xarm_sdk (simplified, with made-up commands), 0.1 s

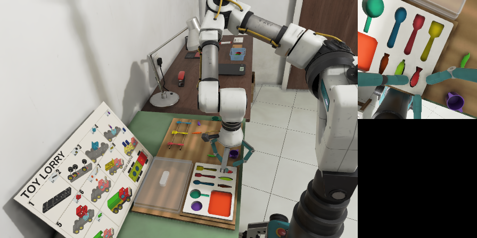R 329 4 25, 3 1 -100, -8 -100 -1, 33, tips 0 -23 167, 20 12 167, -20 11 167. Camera 255 610 699, 30 -76 -58, -95 -30 -9
arm.set_servo_cartesian([329.3, 4.0, 25.4, -179.4, -1.6, -4.7])
arm.set_gripper_position(161)
arm.move_thumb(0.0, -23.1, 167.0)
arm.move_index(20.0, 11.6, 167.2)
arm.move_middle(-19.6, 11.2, 167.3)

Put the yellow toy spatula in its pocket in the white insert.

arm.set_servo_cartesian([358.5, -14.7, 53.9, -173.0, -12.0, -14.2])
arm.set_gripper_position(162)
arm.move_thumb(0.0, -23.2, 166.9)
arm.move_index(20.1, 11.8, 167.1)
arm.move_middle(-20.2, 11.0, 167.3)
